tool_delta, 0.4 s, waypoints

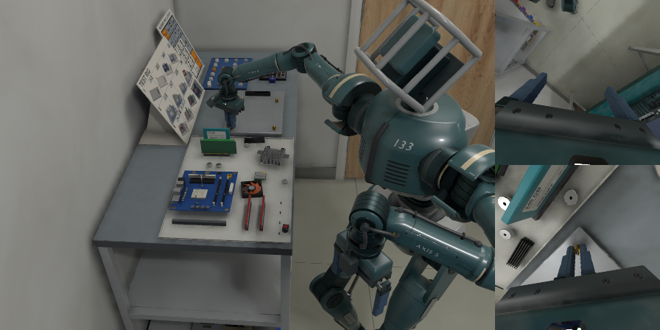R -107 1031 1581, 1 100 1, -80 0 60, 11. L 190 802 612, 0 100 0, 49 0 -87, 110. Base. Camera 1916, -3 62 79, 100 4 0

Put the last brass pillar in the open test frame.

R500500502500500499512 L500499500 B500500500
